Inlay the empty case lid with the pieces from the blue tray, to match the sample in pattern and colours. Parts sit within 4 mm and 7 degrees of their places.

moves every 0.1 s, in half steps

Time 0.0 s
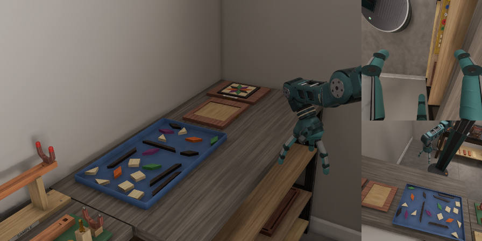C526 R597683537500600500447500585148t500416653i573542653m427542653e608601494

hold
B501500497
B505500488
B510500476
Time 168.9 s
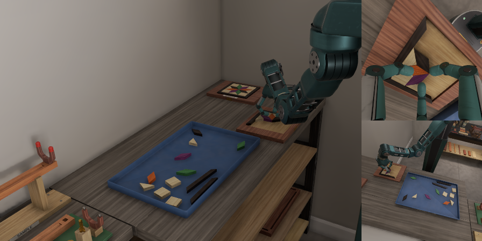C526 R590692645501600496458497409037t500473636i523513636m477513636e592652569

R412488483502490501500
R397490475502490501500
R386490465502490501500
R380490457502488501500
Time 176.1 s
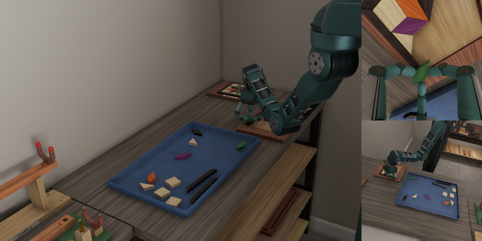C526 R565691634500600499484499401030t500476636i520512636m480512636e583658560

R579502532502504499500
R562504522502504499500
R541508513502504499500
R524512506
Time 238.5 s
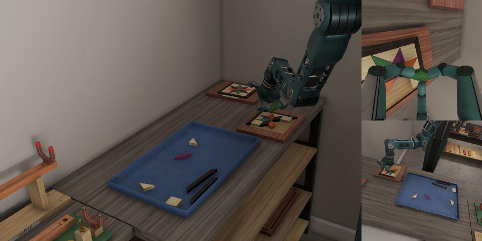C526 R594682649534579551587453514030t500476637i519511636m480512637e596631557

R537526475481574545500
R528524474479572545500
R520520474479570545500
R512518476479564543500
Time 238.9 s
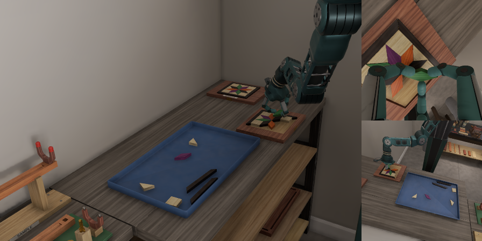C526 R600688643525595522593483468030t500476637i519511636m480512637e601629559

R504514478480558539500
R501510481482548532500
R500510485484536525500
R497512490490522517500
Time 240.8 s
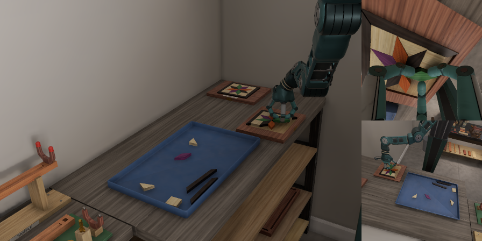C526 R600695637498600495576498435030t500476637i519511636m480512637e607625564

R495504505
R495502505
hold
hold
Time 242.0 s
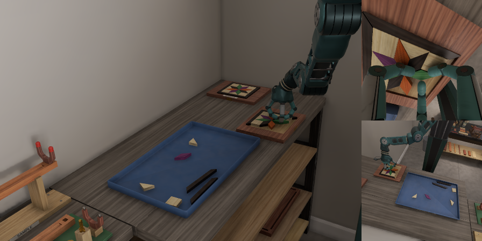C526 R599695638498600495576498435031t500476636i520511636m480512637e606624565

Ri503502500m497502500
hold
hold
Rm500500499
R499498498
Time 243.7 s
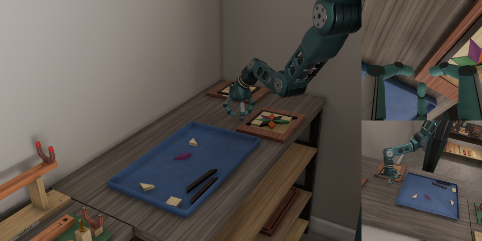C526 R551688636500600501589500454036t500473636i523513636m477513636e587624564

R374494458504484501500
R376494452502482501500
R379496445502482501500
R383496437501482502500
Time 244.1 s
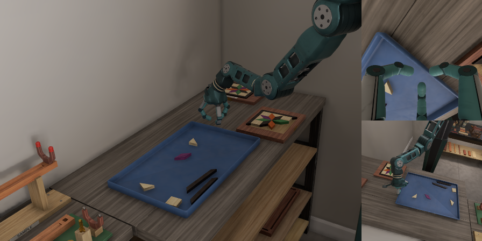C526 R525687625500600503594501465036t500473636i523513636m477513636e575624560

R389498429501484502500
R392498424501484504500
R396500419501482504500
R401500413501482502500
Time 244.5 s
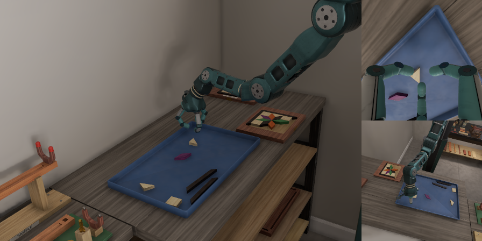C526 R502687609498600504597503478036t500473636i523513636m477513636e565623554

R406500408501484502500
R410502401501484502500
R417504397500482500500
R422504393498482501500
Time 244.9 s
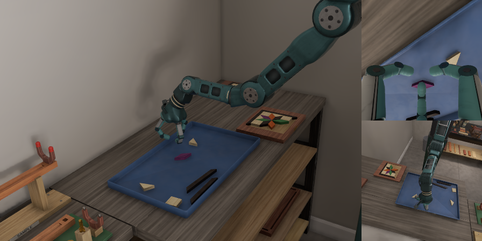C526 R483688587498600504599503490036t500473636i523513636m477513636e556623546

R428504389498482501500
R435506385498482501500
R442506381498482501500
R450508379498482501500
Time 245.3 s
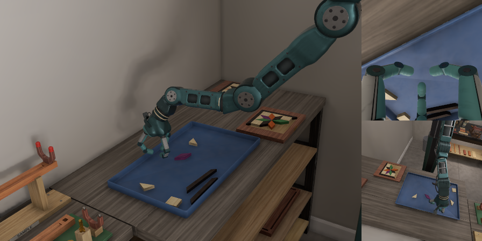C526 R469689563497600503600503503036t500473636i523513636m477513636e549622536

R455510377498484501500
R464510379498484499500
R473510387498484499500
R481510403498486499500
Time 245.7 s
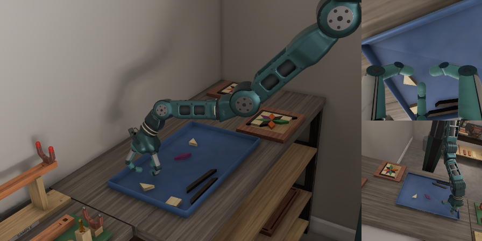C526 R463691541498600501599502514036t500473636i523513636m477513636e544621526

R489512422498490499500
R494510441499492498500
R499508461499494498500
R500504477
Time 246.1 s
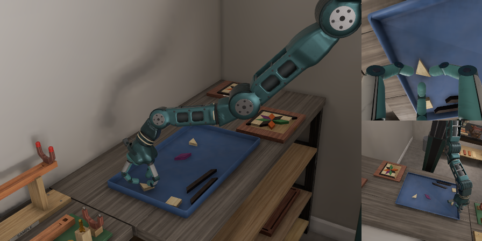C526 R461693527499600501598500520036t500473636i523513636m477513636e542620520

R502502491498498499500
hold
R501500502500500500500
hold
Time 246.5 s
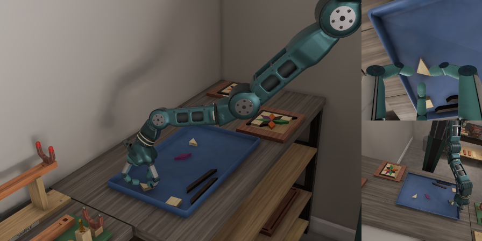C526 R461693526500600500598500521036t500473636i523513636m477513636e542620520

R500500500
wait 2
R501512502t500502500i499499500m501499500
R501522502i498499499m502499499
R502522501t500502500i498499500m502499500
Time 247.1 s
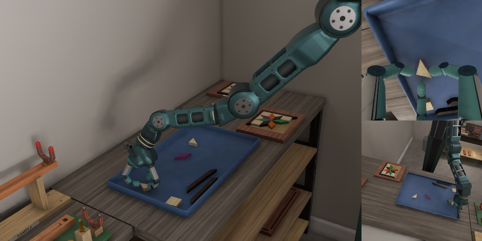C526 R461696526500600500598500521034t500475636i522513636m478513636e541619520

R501516502
R501510502i498499500m502499500
R500504500i500500501m500500501
Rt500501499i498499499m502499499
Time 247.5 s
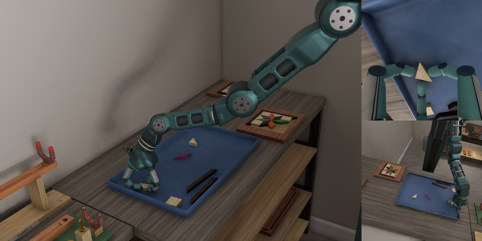C526 R461698526500600500598500521031t500475636i520512636m480512636e540618521

Rt500502500i499499500m501499500
Rt500501500i498499499m502499499
Rt500501500i498499499m502499499
Rt500504501i498499501m502499501
Ri497498501m503498501
Rt500504501i497498501m503498501
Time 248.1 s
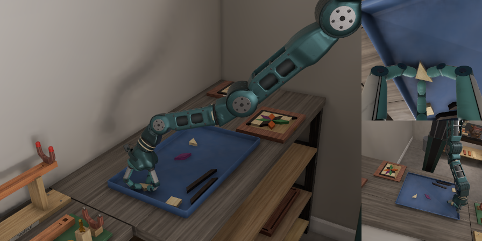C526 R461698526500600500598500521024t500480637i517510636m483510636e540618521

Rt500504500i496498500m504498500
Rt500504500i496498500m504498500
R500502500t500501499i498499499m502499499
Rt500500498i498499498
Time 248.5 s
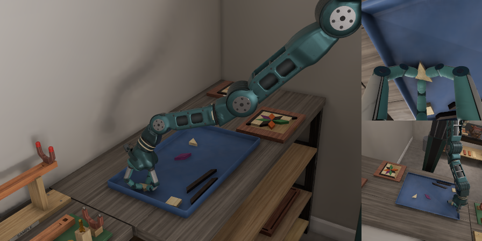C526 R461698526500600500598500521020t500482637i516509637m485509637e540618521

hold
hold
R500488500
R500472500
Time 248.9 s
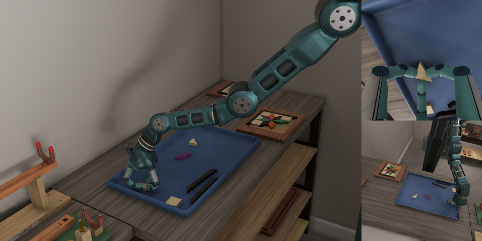C526 R461697526500600500598500521020t500481636i516509636m485509637e541619520

R501460502
R501458504
R502472514504498499500i499499499
R500486529510494499500
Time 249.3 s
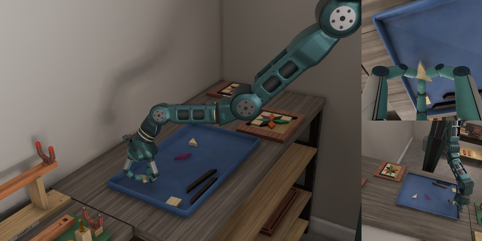C526 R462690528500600502598499522020t500481636i516509636m485509637e543621521

R501492548516490500500
R506492565521486500500
R511492584529480498500
R515490600534476495500
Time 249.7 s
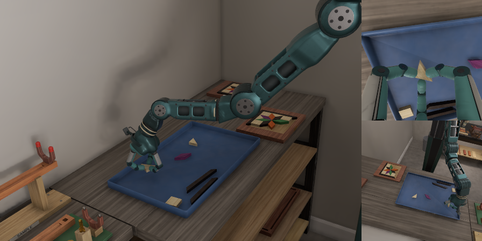C526 R463688541499599517595495531020t500481636i516509636m485509636e544621524

R519486611537474492500
R523482620541472491500
R528480621542468488500
R530478620541468484500
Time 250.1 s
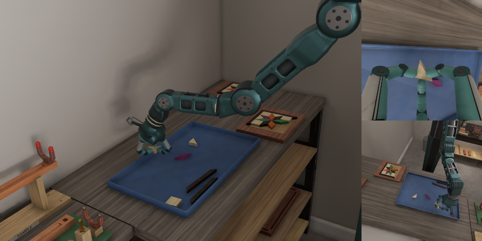C526 R469684570499588547584475548020t500481636i516509636m485509636e546621529

R533476619541466482500i499499499
R537474618540466479500i499499499
R541474617539464475500i499499499m501499498
R543472617538462473500i499499499
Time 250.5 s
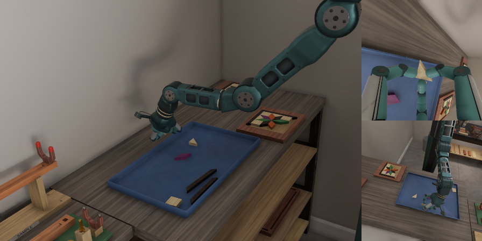C526 R477678596497572570564448556020t500481636i516509636m485509636e548621536

R549472615537458469500i499499499
R554474612535456463500i499499499m501499499
R560476610531454456500i499498499
R568480608528450453500
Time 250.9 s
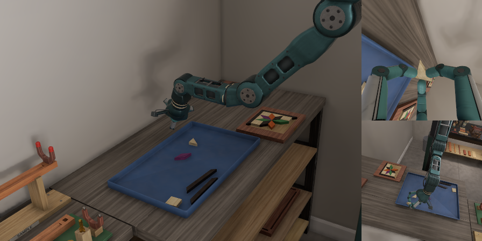C526 R489672620489555583526421555020t500481636i516509636m485509635e553622543

R579488603522446446500i499498499
R588498594517444441500t500501500i499498499m501499500
R597508581509442437500i499498499
R606520566501442435500i499498499
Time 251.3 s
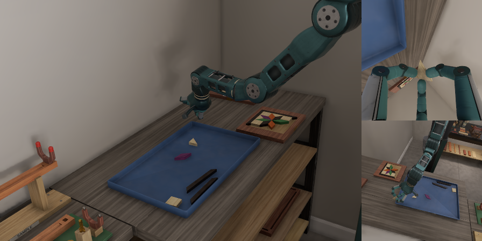C526 R508673639477554581468417546020t500481636i516509636m485509636e560622552

R613528547491444438500i499498499
R617532534483448440500i499498499
R621536518477452446500i499498499
R620536506471456450500i499498499
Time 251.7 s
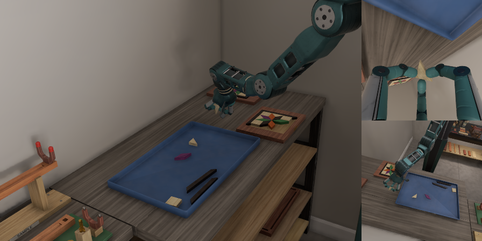C526 R534680645476574563423446534020t500481636i516509636m485509636e568622559

R620538491466460453500i499498499
R619534479463464458500i499498499
R618528469459466464500i499498499
R614524462458470468500i499498499
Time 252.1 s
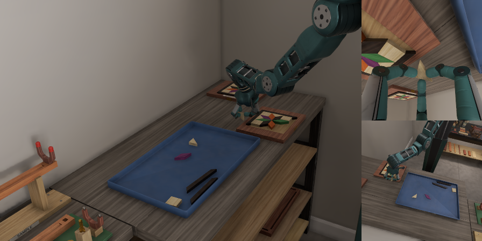C526 R559688639487593534405479521020t500481636i516509636m485509636e576622563

R603518461459474472500i499498499
R590514458461478478500i499498499
R573510463466482483500i499498499
R557508467471488487500i499498499
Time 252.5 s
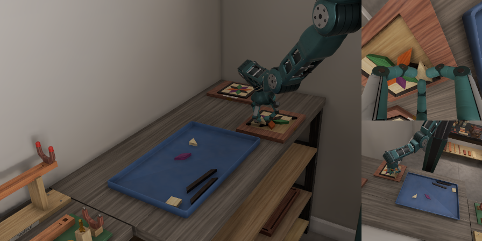C526 R578691630498600507400497509020t500481636i516509636m485509636e582621566

R535510478481492493500i499498499
R521512488491496496500i499498499m500499499
R509508493497498497500i499498499m500499499
R501502498499500498500i499498499m500499499
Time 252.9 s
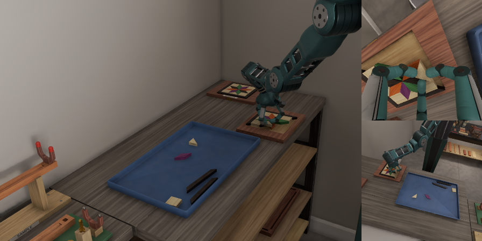C526 R582692627501600500400501507020t500481636i516509636m485509636e583621567

Ri499498500m500499500
Ri499498500m500499500
Ri499498499m500499500
Ri499498499m500499500
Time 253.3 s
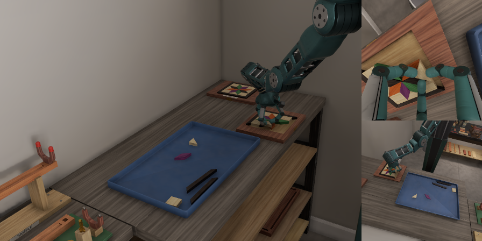C526 R582693627501600500400501507020t500481636i516509636m485509636e583621567

Ri499498499m500499500
Ri499498499m500499500
Ri499498499m501499500
Ri499498499
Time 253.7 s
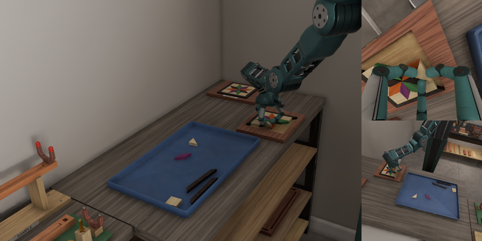C526 R582693627501600500400501507020t500481636i516509636m485509636e583621567

R498500501
R495502504497498497500
R493504506495498495500
R495506505495498495500
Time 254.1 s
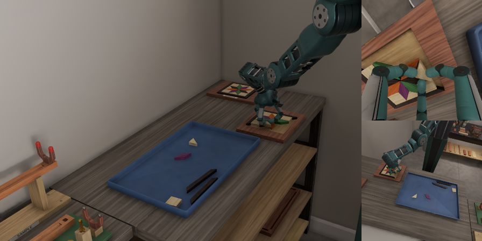C526 R581693628503600497400503506020t500481636i516509636m485509636e581618570

R498508501498500499500
R500508500
R502508499
R502504501
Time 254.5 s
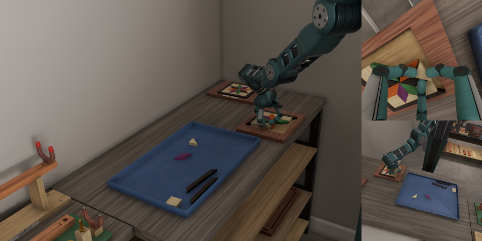C526 R581695628503600496400503506020t500481636i516509636m485509636e581615572

R503504503
R501504504
R501502504
hold
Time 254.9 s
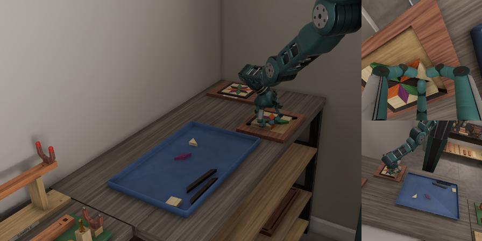C526 R581695629503600497400503506020t500481636i516509636m485509636e581614573

R500500500
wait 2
Ri499499500m500499500
Rt500501500i499500500
Rt500499500i501501500m499501500
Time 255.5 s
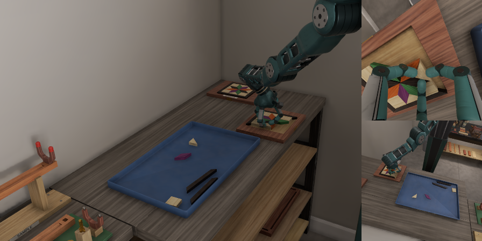C526 R581695629503600497400503506020t500481637i516509637m485509636e581614573

Rt500498500i502501500m498501500
Rt500497500i503502500m497502500
Rt500496500i503502500m497502500
Rt500493500i506504500m493504500
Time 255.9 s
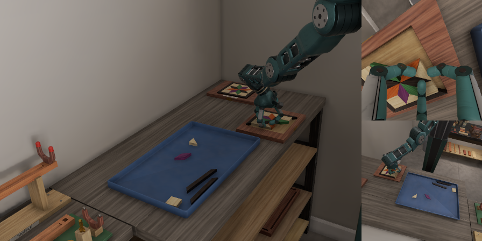C526 R581695629503600497400503506026t500477637i519511637m482510636e581614573

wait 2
Rt500499500m497502501
hold
Rm498501501
R500498500
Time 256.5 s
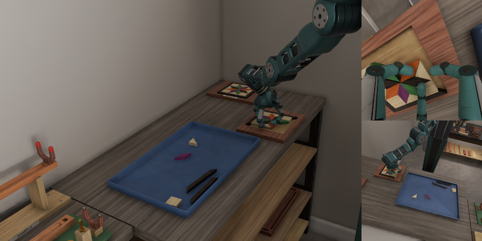C526 R581695629503600497400503506038t500473637i523513637m477513636e581614573

R500494500
R494490500500498500500
R486486502501494502500
R468486505504486505500m501500500
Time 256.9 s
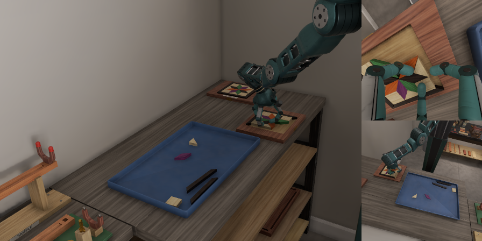C526 R579693629502600497400502503038t500473637i523513637m476514637e580615572

R447490502505476509500
R425494498505464509500
R405494493503454512500
R391494483501446512500
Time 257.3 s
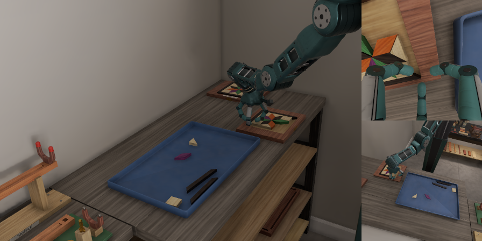C526 R562692628495600499403495474038t500473637i523513637m477514637e576619567

R384494470501438512500
R379494461503434510500
R381496452502432508500
R384496443502430506500
